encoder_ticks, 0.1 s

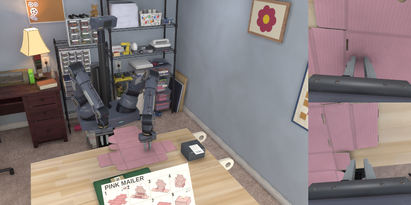R joints -21 36 -12 105 -18 44 28, 451 -135 78, 1 0 -100, -5 -100 0, 20. L joints -6 54 4 82 -30 51 26, 546 126 18, -1 0 -100, -5 -100 0, 20. Torso joints 592. Base. Camera 1902 -429 1120, -81 36 -46, 40 92 1
1806,2461,1911,3242,1840,2553,2365,20,1980,2663,2091,2982,1706,2631,2344,20,592,0,0,2048

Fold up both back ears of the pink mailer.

1811,2508,1903,3276,1831,2474,2384,20,1984,2676,2088,2979,1704,2619,2343,20,591,0,0,2048
